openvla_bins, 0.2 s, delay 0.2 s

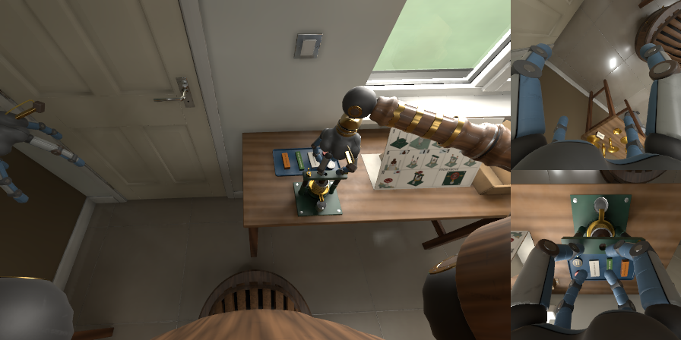R 270 -21 813, 0 54 84, -73 -57 37, 62, tips 0 -43 180, 38 0 179, 0 39 179, -39 0 179. L -631 -19 650, 0 54 84, 100 -4 3, 195, tips 0 110 179, 110 0 179, 0 -110 179, -110 0 179. Base. Camera 854, 0 -54 -84

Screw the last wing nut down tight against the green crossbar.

141 132 126 128 128 128 74 128 128 128 128 128 128 128 128 128 128 128 128 128 128 128 128 128 128 255 128 128 128 128 128 128 128 128 128 128 128 128 128 128 128
